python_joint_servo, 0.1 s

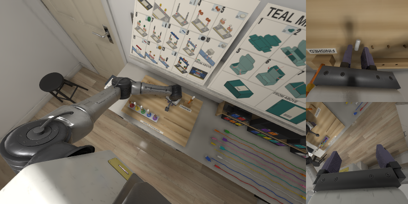R joints 114 73 -72 130 -55 115 -90, 300 -330 596, 0 0 -100, -39 -92 0, 94. L joints 49 20 -77 76 53 -79 -129, 523 92 65, 1 0 -100, 8 100 0, 26. Torso joints 550. Base. Head 37 69. Camera 205 34 813, 29 22 -93, 60 -80 0
right.servo_j([1.998, 1.270, -1.254, 2.273, -0.960, 2.012, -1.574])
right.gripper.move(0.094)
left.servo_j([0.864, 0.355, -1.343, 1.332, 0.932, -1.373, -2.255])
left.gripper.move(0.026)
torso.move(0.550)
base.move(0.000, 0.000, 0.000)
head.move(0.645, 1.201)

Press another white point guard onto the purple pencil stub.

left.servo_j([0.853, 0.346, -1.347, 1.300, 0.924, -1.349, -2.271])
